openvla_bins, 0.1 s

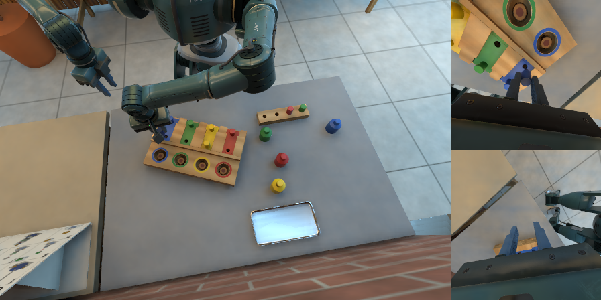R -394 -211 704, 3 38 92, 25 -90 37, 32. L -227 -70 719, -1 25 97, -96 26 -8, 22. Base. Camera 728, -3 -39 -92

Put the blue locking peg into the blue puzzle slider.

128 128 128 128 128 128 75 128 128 129 128 128 128 31 128 128 128
